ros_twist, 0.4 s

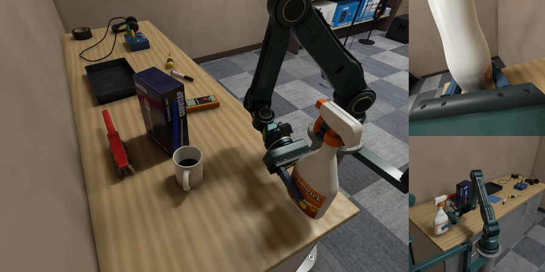R 310 157 90, 8 96 -27, 100 -8 0, 57. Camera 663 326 555, -32 -66 -68, -89 46 -2

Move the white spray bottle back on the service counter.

twist: {linear: {x: 0.200, y: -0.034, z: 0.002}, angular: {x: -0.02, y: 0.00, z: -0.88}}
gripper: {position: 0.047}
